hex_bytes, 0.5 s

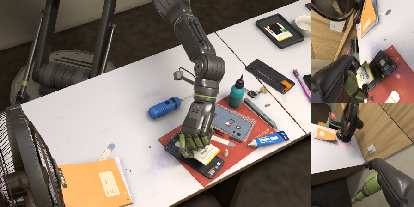R -381 763 1020, 0 100 0, -24 0 -97, 96, tips 15 -12 123, 21 106 124, 4 106 125, -13 107 122, -28 104 102. L 181 1018 725, 34 90 -27, 63 0 78, 37, tips 12 -11 112, 15 -82 111, 6 -45 63, -10 -43 56, -22 -42 51. Camera 1065, 5 76 65, 100 -6 0

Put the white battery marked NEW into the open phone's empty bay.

80080080080080080000080080080080080080080080080080080080080080080080881B8C17E98137D4C59800800800800800800800800800800800800800800800
